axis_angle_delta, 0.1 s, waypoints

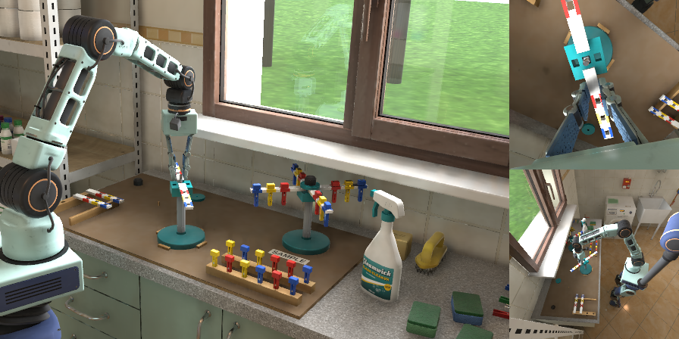R 511 171 1101, -1 0 -100, -91 40 1, 19. Base. Camera -347 -1251 1695, 59 74 -33, 79 -61 4

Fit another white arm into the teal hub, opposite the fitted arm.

position: 0.0 0.0 -0.2; rotation: 0.91 0.38 0.16 0.2; gripper: 4.0
base: 0.0 0.0 0.0
